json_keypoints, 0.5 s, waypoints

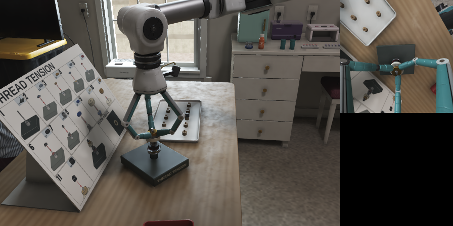R 570 -43 73, 0 0 -100, -48 88 0, 18, tips 0 -14 165, 15 5 166, -11 12 166. Base. Camera 300 582 494, 30 -84 -45, -95 -32 -3
{"arm": {"points": [570.0, -43.7, 192.6, 578.8, -60.1, 72.5, 560.6, -26.8, 72.7], "thumb": [0.0, -14.5, 165.4], "index": [14.7, 5.0, 166.3], "middle": [-11.0, 11.8, 166.2]}, "base": [0.0, 0.0, 0.000]}

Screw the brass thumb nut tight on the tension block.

{"arm": {"points": [570.1, -42.9, 192.6, 570.2, -54.6, 72.7, 569.3, -31.8, 72.6], "thumb": [0.0, -4.2, 159.7], "index": [-1.6, 3.0, 159.1], "middle": [-2.5, -5.2, 157.9]}}
